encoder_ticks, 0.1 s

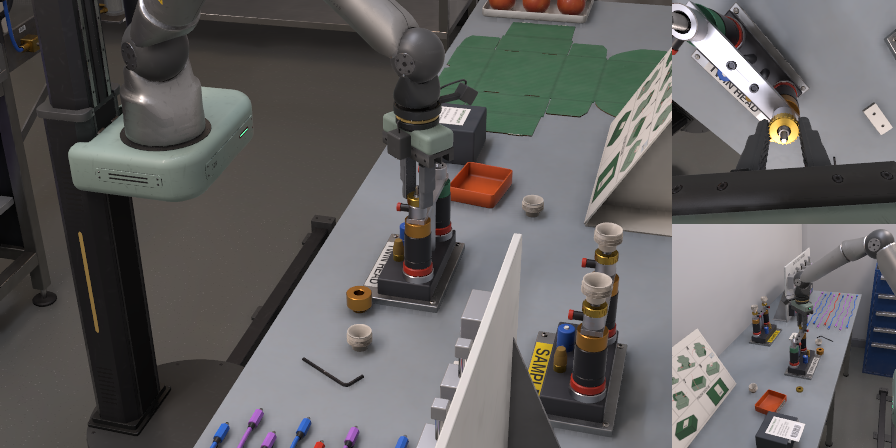R joints 31 36 14 90 -10 55 -68, 565 -208 187, 0 0 -100, 80 -60 0, 30. Torso joints 528. Base. Camera 940 -1644 999, -29 82 -50, 95 31 -4
2403,2454,2203,3076,1940,2675,1277,30,528,0,0,2048

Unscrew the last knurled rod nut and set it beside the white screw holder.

2454,2464,2280,3075,1884,2683,990,20,528,0,0,2048
